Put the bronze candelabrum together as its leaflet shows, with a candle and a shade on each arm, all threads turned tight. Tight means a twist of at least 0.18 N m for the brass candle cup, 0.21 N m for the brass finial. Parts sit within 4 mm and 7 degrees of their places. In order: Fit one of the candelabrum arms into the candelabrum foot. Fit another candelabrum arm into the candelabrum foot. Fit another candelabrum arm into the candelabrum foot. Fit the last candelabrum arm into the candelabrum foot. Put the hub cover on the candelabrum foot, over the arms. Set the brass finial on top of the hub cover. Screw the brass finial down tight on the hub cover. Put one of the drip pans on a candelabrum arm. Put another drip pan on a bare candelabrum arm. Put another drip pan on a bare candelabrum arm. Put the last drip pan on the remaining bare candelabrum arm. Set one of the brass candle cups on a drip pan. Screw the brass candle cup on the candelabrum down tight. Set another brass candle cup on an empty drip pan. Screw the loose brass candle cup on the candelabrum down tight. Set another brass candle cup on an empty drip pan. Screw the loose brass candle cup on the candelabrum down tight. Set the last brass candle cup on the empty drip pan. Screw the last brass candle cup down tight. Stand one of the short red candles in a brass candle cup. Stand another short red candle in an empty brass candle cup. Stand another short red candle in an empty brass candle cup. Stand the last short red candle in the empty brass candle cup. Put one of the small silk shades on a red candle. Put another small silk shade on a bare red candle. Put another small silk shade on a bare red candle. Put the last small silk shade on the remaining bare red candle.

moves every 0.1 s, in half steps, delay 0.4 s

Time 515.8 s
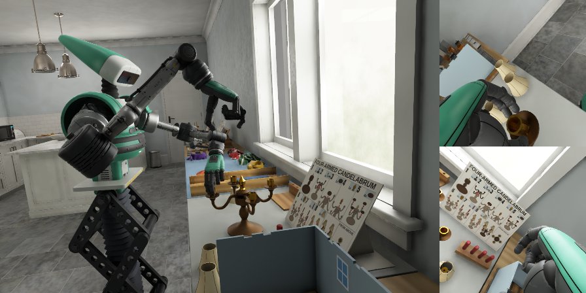C509 R503520449500600500598500522040t515509617i515585618m506543574r490540566l478539559e424524407 L486587519500600500515500599035t516479624i523428625m506429625r490459562l478460556e454539617

L496498498500412500500t500494500i500506500m500507500
L499498498500414500500t500489500i500511500m500511500
L502498499500436500500t500490500i500510500m500510500
L503500501502462499500t500501500i500500499m500500499
L501500502502484499500t502491497i499502498m500504497r500500498l500500499
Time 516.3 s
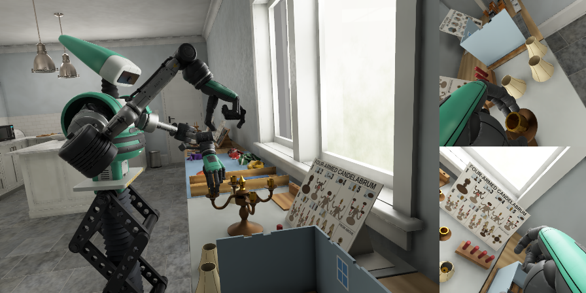C509 R503520449500600500598500522040t515509617i515585618m506543574r490540566l478539559e424524407 L486587520500600500453500588034t515478624i523429625m506429625r490460565l479461559e450541622

L499500503t504478492i498508496m499509495r500500497l500500497
Lt504473490i498513496m499512495
L500500500500502500500r500500497l501499497
L500500500500528500500t504474490i498516495m500514494r500500497
L502500499500562500500m500514495l501499498
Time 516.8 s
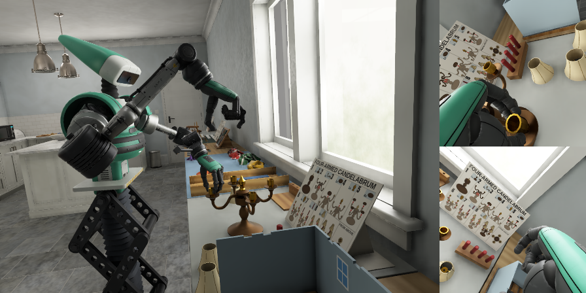C509 R503520449500600500598500522040t515509617i515585618m506543574r490540566l478539559e424524407 L486587520500600500422500563022t515472624i524434625m506434625r490460565l479461559e449545619

L502500499500582500500r500500497l500500498
L501500497498586501500l500500498
L498498497498588501500t496473490m500510496r499500497l500500498
L497498495500586500500
L494498494500562500500t489474490i498517495m501507497r500499498l500499498
